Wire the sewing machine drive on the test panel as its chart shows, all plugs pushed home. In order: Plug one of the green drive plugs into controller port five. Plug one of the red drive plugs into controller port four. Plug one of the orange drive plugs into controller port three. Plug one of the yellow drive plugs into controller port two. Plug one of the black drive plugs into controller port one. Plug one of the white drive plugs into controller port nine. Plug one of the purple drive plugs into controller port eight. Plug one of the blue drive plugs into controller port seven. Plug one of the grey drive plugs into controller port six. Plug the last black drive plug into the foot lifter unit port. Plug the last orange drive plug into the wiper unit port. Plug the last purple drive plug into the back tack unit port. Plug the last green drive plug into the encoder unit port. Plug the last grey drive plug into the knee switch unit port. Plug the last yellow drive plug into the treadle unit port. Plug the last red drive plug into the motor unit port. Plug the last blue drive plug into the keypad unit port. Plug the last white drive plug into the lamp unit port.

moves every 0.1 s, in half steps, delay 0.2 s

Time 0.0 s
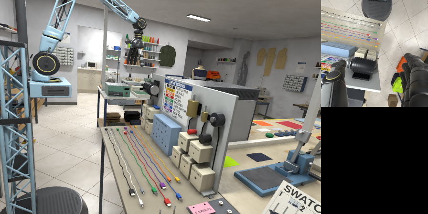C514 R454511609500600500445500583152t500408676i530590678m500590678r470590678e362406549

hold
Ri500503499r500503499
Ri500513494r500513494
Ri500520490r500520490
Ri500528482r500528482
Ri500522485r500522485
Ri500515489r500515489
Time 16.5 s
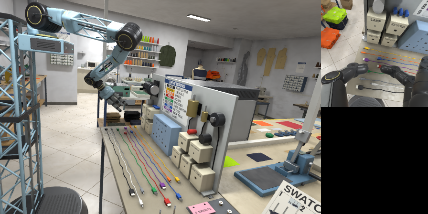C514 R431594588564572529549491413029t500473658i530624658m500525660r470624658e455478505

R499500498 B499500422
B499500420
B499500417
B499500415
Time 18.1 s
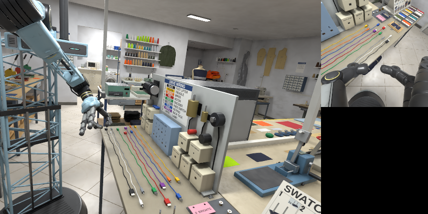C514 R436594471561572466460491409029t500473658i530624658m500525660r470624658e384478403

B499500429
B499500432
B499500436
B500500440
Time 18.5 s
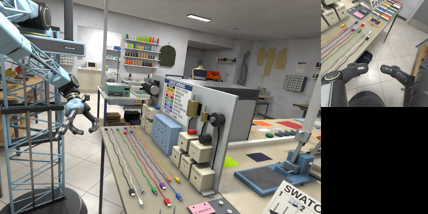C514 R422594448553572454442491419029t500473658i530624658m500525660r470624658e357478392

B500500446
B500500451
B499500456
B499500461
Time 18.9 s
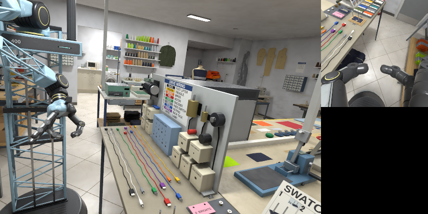C514 R408594432545572446429491430029t500473658i530624658m500525660r470624658e334478387

R501500502 B499500466
B500500472
B500500478
B500500484
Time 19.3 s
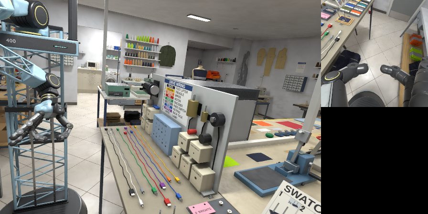C514 R398594423539572442422491438029t500473658i530624658m500525660r470624658e318478386

R501498502 B500500490
B501500496
R501500502 B507500500
B517500501
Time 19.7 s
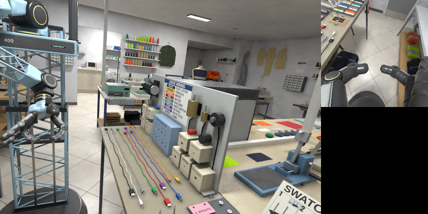C514 R394594420536572440420491441029t500473658i530624658m500525660r470624658e311478386

B530500500
B541500500
B551500500
B559500501
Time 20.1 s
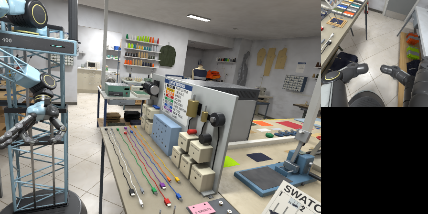C514 R397594413536571440420491441029t500473658i530624658m500525660r470624658e314478380

B566500500
B570500500
B572500500
B570500500
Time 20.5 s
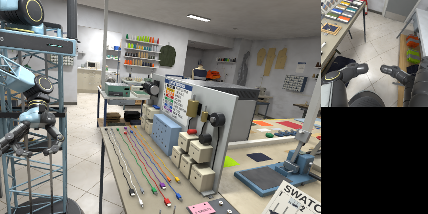C514 R406594390536571440420491441029t500473658i530624658m500525660r470624658e322478359

B567500500
B561500499
B554500499
B544500500
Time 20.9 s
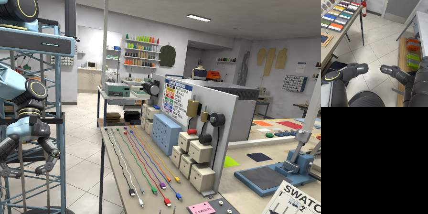C514 R416594364536572440420491441029t500473658i530624658m500525660r470624658e332478333

B534500500
B521500500
hold
B502500503
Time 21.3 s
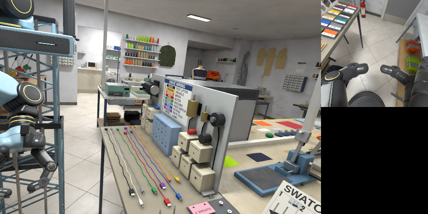C514 R422594348536572440420491441029t500473658i530624658m500525660r470624658e339478316

B500500509
B500500516
B499500522
B499500528
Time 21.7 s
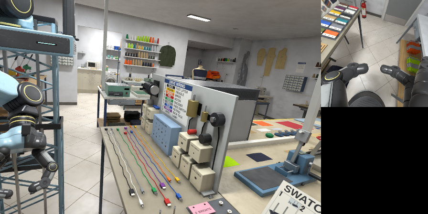C514 R423594349537572441421491440029t500473658i530624658m500525660r470624658e341478313

B499500535
R501500502 B500500541
R503500500 B500500547
R503500500500498500500 B500500552
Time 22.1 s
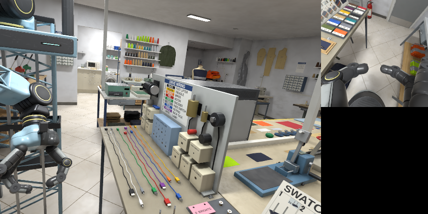C514 R432594356542572444426491434029t500473658i530624658m500525660r470624658e351478314

B500500557
B500500562
B500500566
B500500570
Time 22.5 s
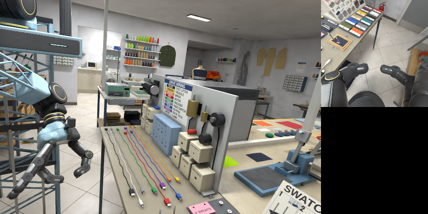C514 R445594370550572451437491423029t500473658i530624658m500525660r470624658e371478316

B500500574
B500500578
R501500502 B500500581
B500500583
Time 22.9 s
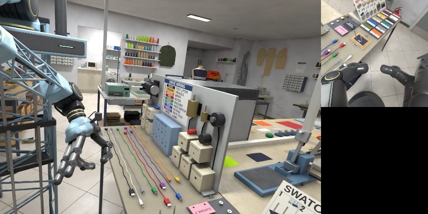C514 R460594391559572462454491412029t500473658i530624658m500525660r470624658e397478323

B500500584
B500500586
B500500587
B500500588
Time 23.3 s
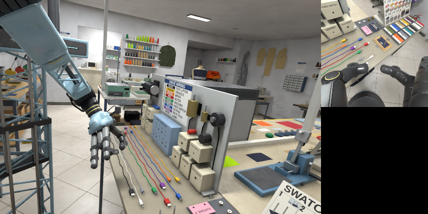C514 R471594420566572477475491403029t500473658i530624658m500525660r470624658e425478339

B500500587
B500500587
B500500585
B500500584
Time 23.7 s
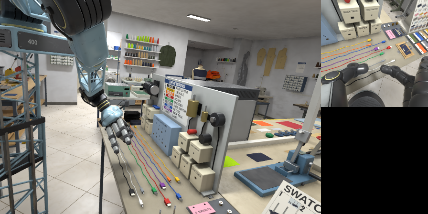C514 R475594451569572493500491400029t500473658i530624658m500525660r470624658e450478362

B500500582
B500500580
B500500576
B500500573
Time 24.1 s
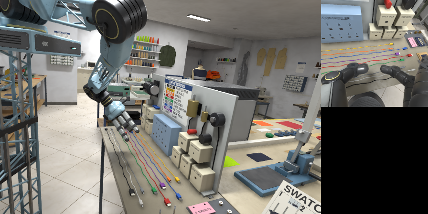C514 R471594481569572510523491403029t500473658i530624658m500525660r470624658e468478389

B500500569
B500500565
R499500498 B500500561
B500500556
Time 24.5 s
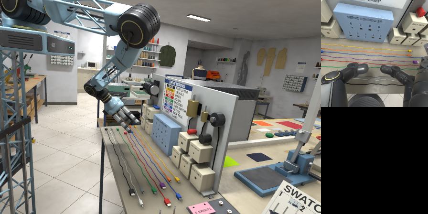C514 R463594506566572523542491410029t500473658i530624658m500525660r470624658e478478415

B500500550
B500500544
R502498499 B500500539
B500500533
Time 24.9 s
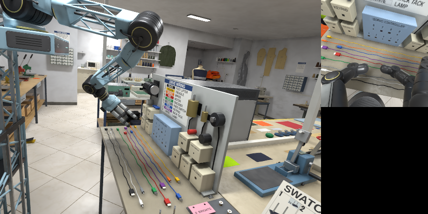C514 R453594523561572533555491417029t500473658i530624658m500525660r470624658e482478437

B500500527
B500500521
B500500514
R500500497 B500500507
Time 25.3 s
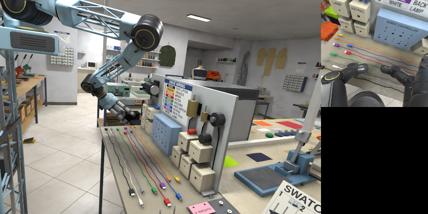C514 R446594533558572539562491422029t500473658i530624658m500525660r470624658e483478450

hold
hold
hold
hold
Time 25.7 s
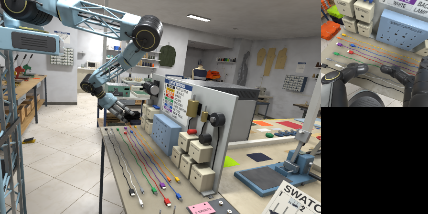C514 R445594534557572540564491423029t500473658i530624658m500525660r470624658e483478454

R496496508500494500500t500501499m500499499
R493490517498488501500t500503498i500499500m500494498r500499500
R488488532498480501500t500501500i500501499m500499500r500501499
R485490545498474501500t500503499i500499500m500495498r500499500
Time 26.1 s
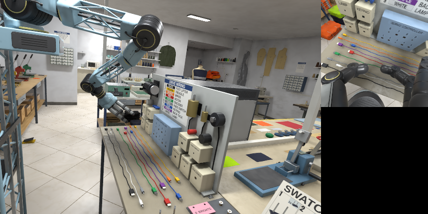C514 R444594535556572541566491425028t500473658i530624658m500524660r470624658e483477454

R484498555496466501500t500500501i500504496m500501501r500504496
R485506562496462501500i500505496m500501501r500505496
R486518564496462501500i500505496r500505496
R487528565497462502500i500505496r500505496
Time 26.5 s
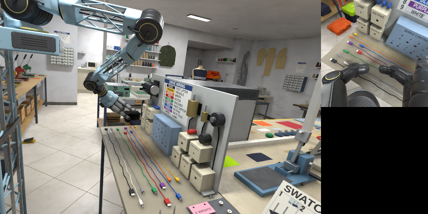C514 R441593545548573549579490439023t500475658i530619662m500521659r470619662e484470461

R489532564497460502500
R491534565497460502500
R490536566496460501500
R488538567496460501500
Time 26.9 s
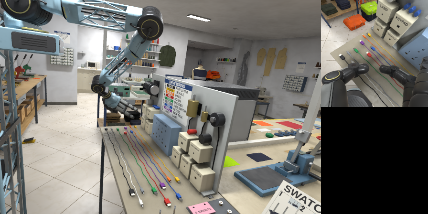C514 R438598558533574558592488463025t500474658i530624657m500523660r470624657e483465472

R488538567496460501500
R491538567496462501500
R491544567497462500500
R490554566497462500500
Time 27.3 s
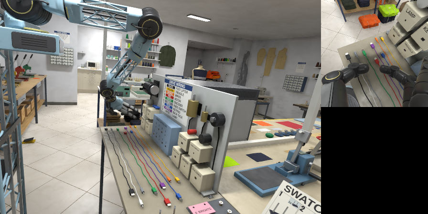C514 R435606572516576563599487490025t500474658i530625657m500523660r470625657e481463483

R489572561496464498500
R490584556496466498500
R492584545497474500500
R495574531498480501500
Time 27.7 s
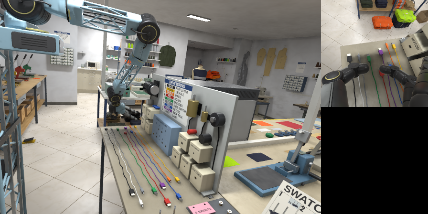C514 R433618585501577563598486515025t500474658i530625657m500523660r470625657e479467494

R495554518500488500500
R496536512499492498500
R496516508
R498506504
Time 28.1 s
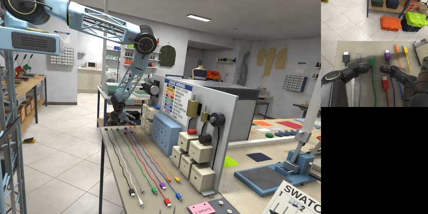C514 R432632591493578562595486528025t500474658i530625657m500523660r470625657e476480499

hold
hold
hold
hold
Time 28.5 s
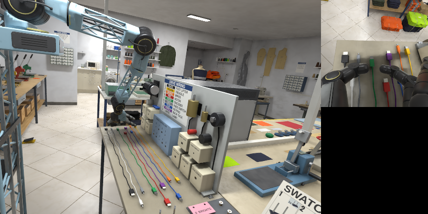C514 R431633591493578562595486529025t500474658i530625657m500523660r470625657e475481501

hold
R500498500
hold
hold
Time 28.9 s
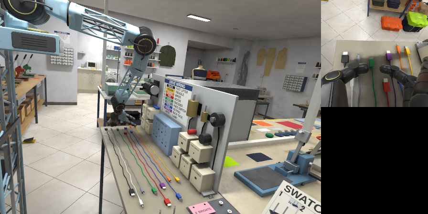C514 R431633592493578562595486529025t500474658i530625657m500523660r470625657e475481501

hold
R500514503
R499528506
R497540507501500502500
R497540507
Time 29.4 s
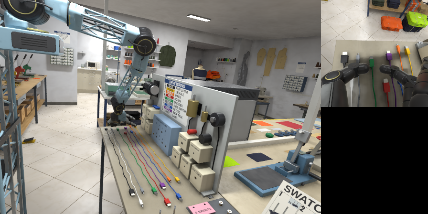C514 R431635592493578562595486529025t500474658i530625657m500523660r470625657e475482501

R498536501
R497526500
R499514498
R500506500
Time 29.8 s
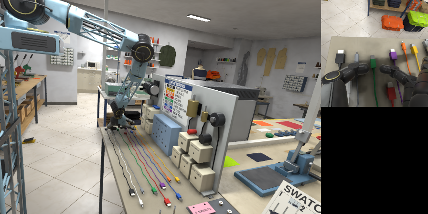C514 R431642593492578562595486529025t500474658i530625657m500523660r470625657e474490500

hold
hold
Rt500501500
Rt500504500m500497500
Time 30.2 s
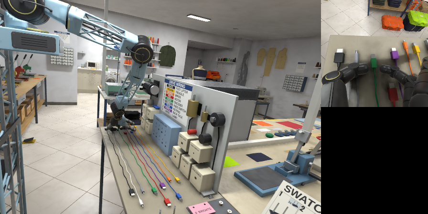C514 R431644593492578562595486529025t500474658i530625657m500523660r470625657e473492500

Rt500506500m500495500
R500502500
Rt500504500m500495500
Rt500503500m500495500
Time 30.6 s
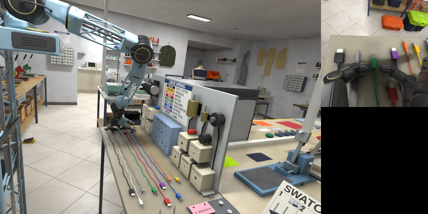C514 R431644593492578562595486529019t500478658i530625657m500520660r470625657e473492500

Rt500503500m500495500
Rt500504500m500495500
Rt500499500m500499500
Rt500503498i500497502m500494497r500497502
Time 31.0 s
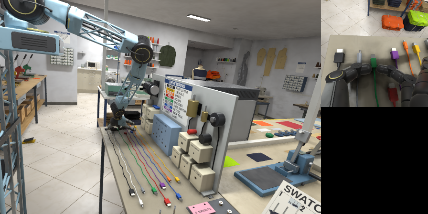C514 R431644593492578562595486529011t500481658i530625657m500515660r470625657e473492500

Ri500496503r500496503
Ri500495504r500495504
Ri500496503r500496503
Ri500497503r500497503
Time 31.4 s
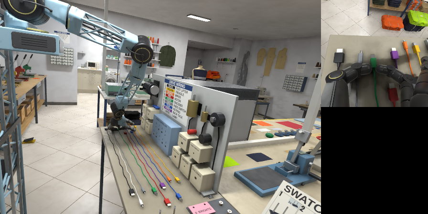C514 R431644593492578562595486529009t500481658i530622659m500514660r470622659e473492500

Ri500498502r500497502
hold
R498500501t500504498i500497502m500494498r500497503
hold
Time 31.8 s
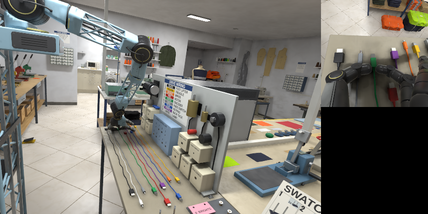C514 R431644593492578562595486529009t500481658i530619662m500513659r470619662e473492500

R500500500t500505497i500497502m500492496r500496503
R500498500t500506497i500498502m500491496r500499501
R498490501
R498480501t500507497i500497502m500490495r500497502
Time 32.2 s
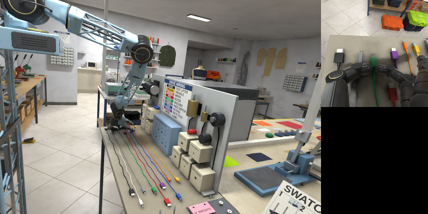C514 R431644593493578562595486529008t500482658i530616664m500513660r470618663e473492500

R500470500t500508496i500498501m500489494r500499501
R502464499
R502460499t500509495i500498501m500487493r500498501
R500466500r500499500
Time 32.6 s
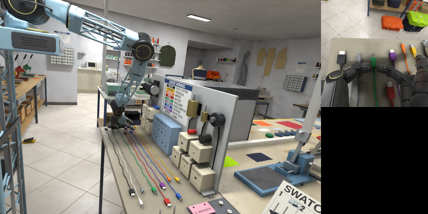C514 R431639593492578562595486529008t500482658i530613666m500513660r470616664e474489501

R500474500i500497502m500486492
R500486500t500510494m500485491r500496503
Ri500497502m500484491r500493504
hold
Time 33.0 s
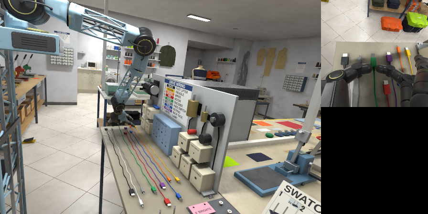C514 R431633593492578562595486529008t500482658i530611667m500513660r470615664e475482501

Rt500511494i500497502m500483490r500495503
R500498500
R500498500500502500500t500512493i500498502m500482489r500498502
R503494498500506500500t500513492i500498501m500481488r500497502
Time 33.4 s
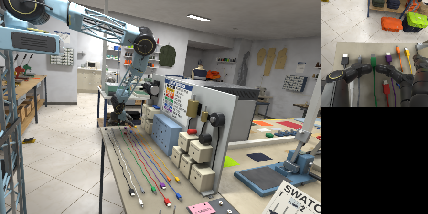C514 R431633593492578562595486529008t500482658i530608669m500513660r470608669e475481501

R508488494500512500500
R515480490500522500500t500514492i500498501m500480487r500497501
R519474485500530500500i500498501m500479487r500498501
R522468482500534500500
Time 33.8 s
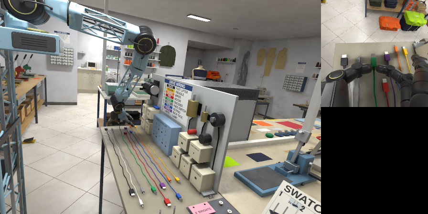C514 R432631592496578562596486524008t500482658i530605671m500513660r470605671e475480501

R523464481500538500500t500515491i500497501m500477486r500498501
R526462482500540500500
R525464480499540498500t500516490i500498501m500476484r500497502
R526462482499540498500
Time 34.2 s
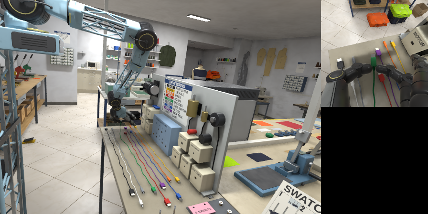C514 R437624589511578562599487499008t500482659i530603672m500513661r470603672e476475501

R525462483500540500500t500517489i500498502m500475483r500498501
R528466478502540499500i500497502m500475482r500497501
R533472470500540497500
R538480457499540498500t500518488i500497501m500473481r500498501
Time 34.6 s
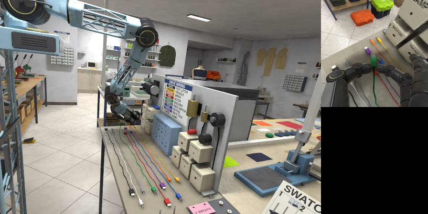C514 R443617585527578556595487472007t500482659i530601673m500513661r470600674e476471500

R544486445500540500500
R551496430500540500500t500519487i500498501m500472480r500498501e516516445
R554502421500538500500
R559510413499538498500i500498501m500472479r500497501
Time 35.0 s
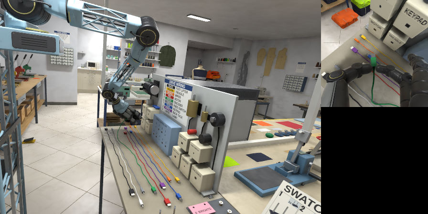C514 R451613575541578547584487447007t500482659i530598675m500513661r470598674e478470495

R558512408499538498500
R560514407500538497500
R561512406502538499500
R563512405500540500500
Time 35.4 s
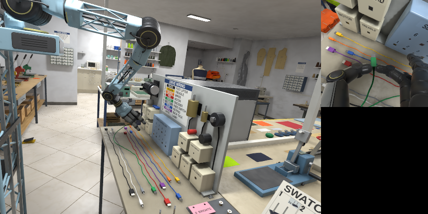C514 R463615557552578534567487427007t500482659i530596676m500513661r470595675e481473482

R561512406500540500500e505514431
R563512408499538498500e504512432
R561512409499536498500e502510433
R563514412499534498500
